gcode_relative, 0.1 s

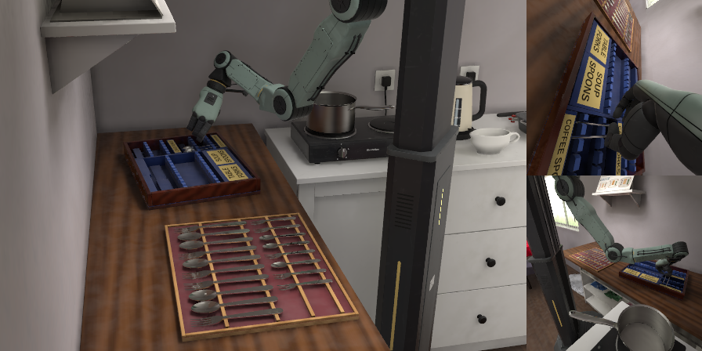R 651 -117 85, 41 4 -91, -31 94 -10, 3, tips 22 40 129, 24 72 130, 8 52 89, -13 48 79. Base. Camera -508 1581 813, 44 -81 -39, -88 -48 0

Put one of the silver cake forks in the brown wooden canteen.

G91 G1 X-9.7 Y13.1 Z1.3 A0.1 B-0.9 C-2.3 S3.0
